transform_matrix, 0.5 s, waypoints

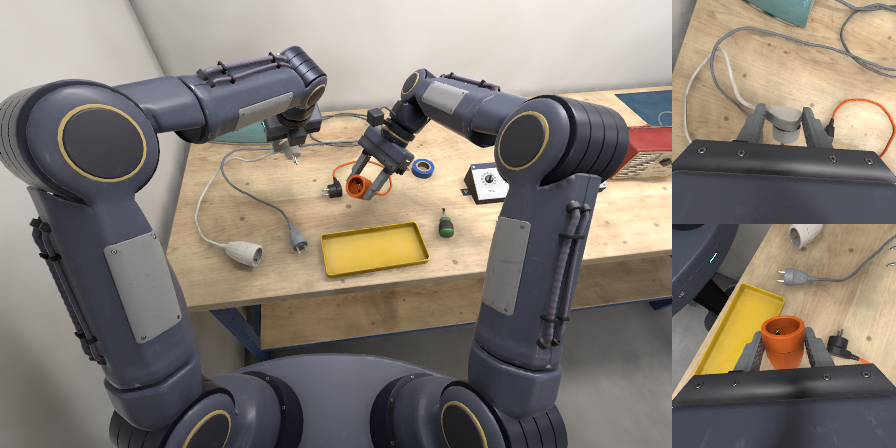R 504 -50 126, -37 51 -77, 80 60 1, 49. L 592 115 173, 38 24 -89, 40 -91 -7, 46. Camera 46 1 629, 58 1 -82, 1 -100 0
right matrix: -0.471 0.799 -0.374 0.504 0.613 0.601 0.512 -0.050 0.634 0.012 -0.773 0.126; gripper: 0.049
left matrix: 0.833 0.398 0.384 0.592 0.328 -0.914 0.237 0.115 0.446 -0.072 -0.892 0.173; gripper: 0.046

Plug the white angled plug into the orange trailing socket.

right matrix: -0.161 0.860 -0.485 0.502 0.613 0.472 0.633 -0.027 0.773 -0.195 -0.603 0.146; gripper: 0.039
left matrix: 0.609 0.437 0.662 0.552 0.388 -0.892 0.232 0.090 0.692 0.115 -0.713 0.208; gripper: 0.036
